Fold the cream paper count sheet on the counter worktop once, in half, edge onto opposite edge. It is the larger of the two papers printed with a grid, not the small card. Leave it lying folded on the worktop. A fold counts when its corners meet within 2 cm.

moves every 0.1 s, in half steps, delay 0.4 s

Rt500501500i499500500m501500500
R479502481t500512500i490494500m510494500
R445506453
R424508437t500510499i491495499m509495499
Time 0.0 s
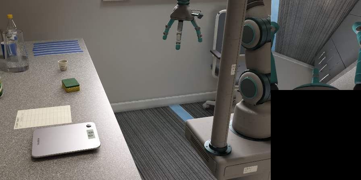C525 R557606632500600500403500474185t500394679i591553679m409553679e591526531

R419510434t500507499i491495499m509495499
R420510432t500506500i490494500m510494500
R420510432t500506500i490494500m510494500
R420508432t500506500i489494500m511494500
R420510432t500507500i490494500m510494500
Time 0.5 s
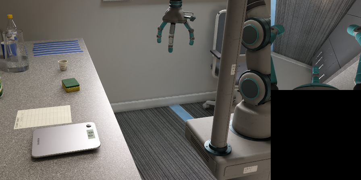C525 R544607622501600500403501474165t500407679i580546679m420546679e589524526

R419508434499502502500t500508500i490494500m510494500
R419510434t500509500i490494500m511494500
R420510432t500509500i490494500m510494500
R420510432t500509500i490494500m510494500
R422510433t500509500i496498500m504497500
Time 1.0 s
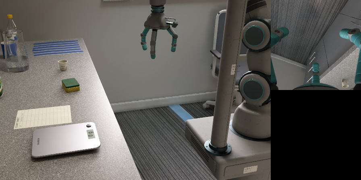C525 R524610605501600500403501474136t500417679i565538679m435538679e586523519

R421510435t500509500i496498500m504498500
R419508434t500512500i497498500m503498500
R420508432t500501500i498499500m502499500
R420510432t500499500i497498500m503498500
R420510432t500505500i499499500m501500500
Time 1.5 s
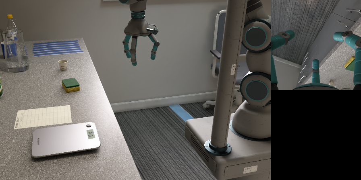C525 R500613584501600500403501475104t500433679i551530679m449529679e580524515

R421510435t500504500i499499500m501499500
R421508435
R419510434t500501500
R420510432499502502500i498499500m502499500
R422510433
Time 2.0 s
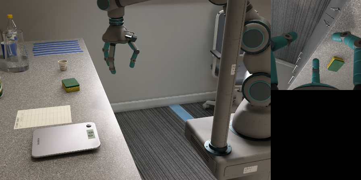C525 R478616565501600500403501475094t500441679i548528679m452528679e570528512

R419508434i499500500m501500500
R419510434t500502500i501501500m499501500
R422510433
R420510432
R420510432
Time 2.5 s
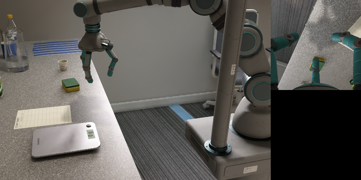C525 R458618549501600500403501476091t500442679i547527679m453527679e556535509

R427510439
R438508449
R445506456
R461504469
R483502486
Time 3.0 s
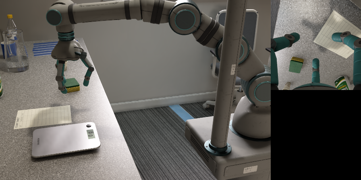C525 R434621528501600500403501476091t500444679i548528679m452528679e539549503

hold
hold
R497506501
R487536498
R474568495
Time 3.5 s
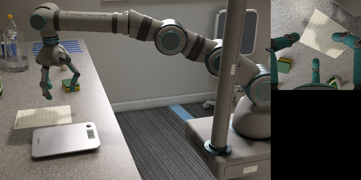C525 R424622520501600500403501476091t500444679i548528679m452528679e528565499

R471582493
R473574494
R482560495501500503500
R492546497
R497526501
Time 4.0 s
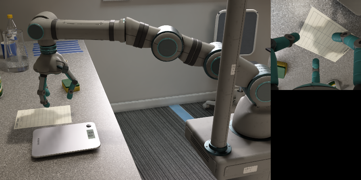C525 R421630519501600500403501476091t500444679i548528679m452528679e525571499

R499520502
R500510500
hold
hold
R506504502
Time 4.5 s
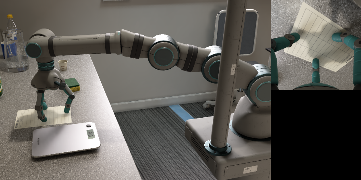C525 R417646518500600500403500476091t500444679i548528679m452528679e522578499

R512506503
R523506506
R535506509
R547506512
R558506514i500499500
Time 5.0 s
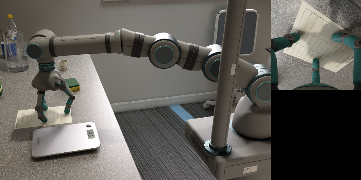C525 R417646518499600500403499476091t500445679i548528679m452528679e523577499

R567506518501498498500
R573506520t500498500m499500500
R578506521i501498500
R581506523
R582506521499498497500
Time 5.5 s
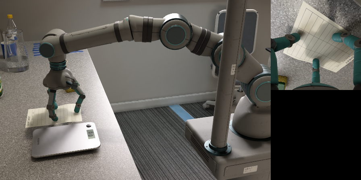C525 R428646521499600500403499476091t500445679i548529679m452528679e531561500

R582506521t500498501
R579506522
R576506519
R570506518t500498501
R561506517500498500500i500500501
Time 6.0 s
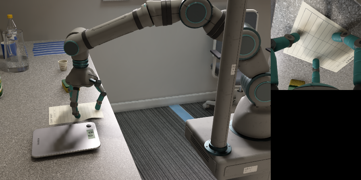C525 R447646527499600500403499475091t500445678i548527679m452528679e547544502

R552506513m499499500
R543506512t500501500
R531506508
R520506506t500501499
R512506503
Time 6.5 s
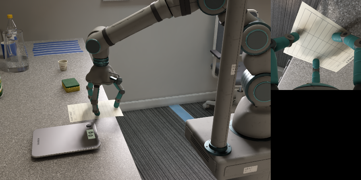C525 R467646532498600500404498474093t500443680i548528679m452528679e561534503

hold
Ri501498500
Rm500500501
R504502501501500498500i501497500
R511490502499502509500
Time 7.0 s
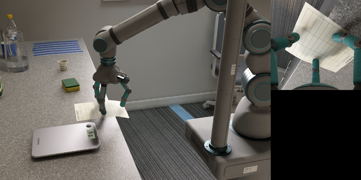C525 R472646534498600499403498474092t500444679i548529679m452528679e565531503

R517474504496504521500i500499500
R518468505493502529500i499501500
R522476507493502529500
R524486507492500531500m500500499
R523488506492500533500i500501500
R526492505493500532500
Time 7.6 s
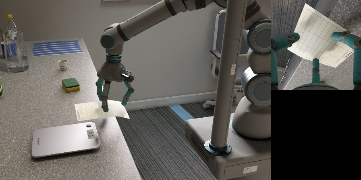C525 R474643534488599497404487476092t500444679i549526679m452528679e572528503

R526492505492500531500
R524494507492500531500
R524498507492500531500
R524506507492500531500
R524516507491500532500
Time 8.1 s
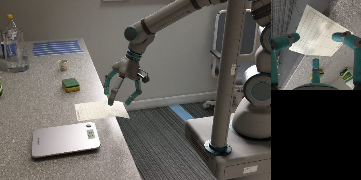C525 R480639535459591490412458478092t500444679i548528679m452528679e590522502

R526530505492498533500
R526540505493498532500
R526546505491500532500
R522544507492500531500
R511526505496500521500
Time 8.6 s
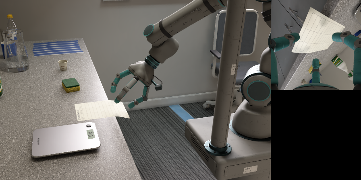C525 R485641537434573484429432483092t500444679i548528679m452528679e600523501

R504508501
hold
hold
R473500494
R446500488
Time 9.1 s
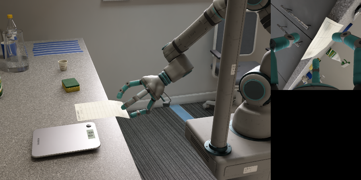C525 R490650538418554480447416487092t500444679i548528679m452528679e598531506

R439500483
R445498485
R456494487
R468492493
R482482498
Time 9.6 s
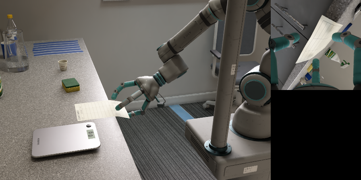C525 R482650536418554480447416487092t500444679i548528679m452528679e595532507

R492472497
R498460499
R500454500
R500450500
R500454500
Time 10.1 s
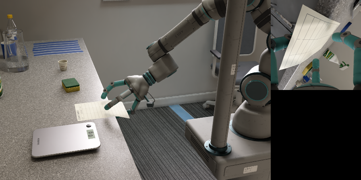C525 R473648534418554480447416487092t500444679i548528679m452528679e591532508

R500470500
hold
hold
hold
Rt500503500i497498500m503499500
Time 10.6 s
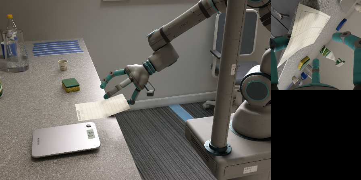C525 R473636534418554480447416487092t500444679i548528679m452528679e597528504

Rt500505500i496497500m504498500
Ri496497500
Rt500505500i495497500m504498500
Rt500505500i495498500m504498500
Ri495498500m504498500
Rt500504500i495498500m504498500
Rt500504500i496497500m504498500
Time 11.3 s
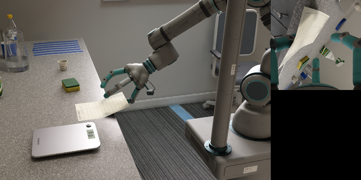C525 R473635534418554480447416487085t500448679i545526679m455526679e598528503

Rt500504500i496497500m504498500
Rt500504500i496497500m504498500
Rt500504500i496497500m503498500
Rt500504500i495498500m503497500
Rt500504500i495498500m503498500
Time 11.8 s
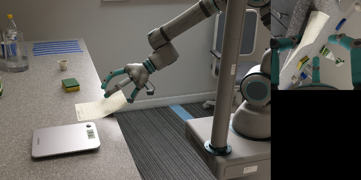C525 R473635534418554480447416487071t500455679i538522679m460523679e598528503

Rt500504500i495498500m504498500
Rt500504500i496497500m504498500
Rt500504500i496497500m504498500
Rt500504500i496497500m504498500
Rt500504500i495497500m503498500
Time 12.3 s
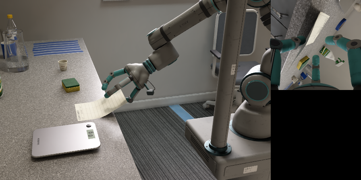C525 R473635534418554480447416487058t500461679i532519679m465520678e598528503

Rt500504500i495497500m504498500
Rt500504500i495497500m503498500
Rt500504500i495497499m504498500
Rt500504500i495497499m504498500
Rt500504500i495498500m504498500
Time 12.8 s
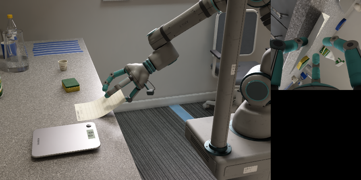C525 R473635534418554480447416487044t500467679i525515679m471517679e598528503

Rt500504500i496498500m504498500
Rt500504500i496498500m504497500
Rt500504500i496497500m504497500
Rt500504500i496498500m504497500
Rt500504500i496498500m504498500
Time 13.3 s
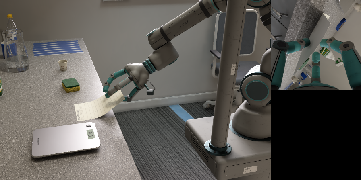C525 R473635534418554480447416487030t500474679i518510678m476514679e598528503

Rt500504500i497498500m504498500
Rt500504500m504498500
Rt500504500m504497500
Rt500504500m504497500
Rt500504500i499500500m504497500
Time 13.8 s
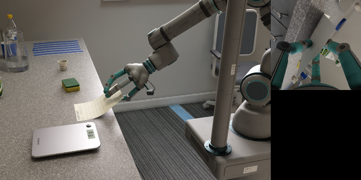C525 R473635534418554480447416487018t500480679i512507679m482510679e598528503

Rt500503498i494497497m505497497
Rt500502500i499500500m502499500
Rt500502499i496498498m504498498
Rt500506497i492495495m509495495
Rt500511494i486491490m515492490
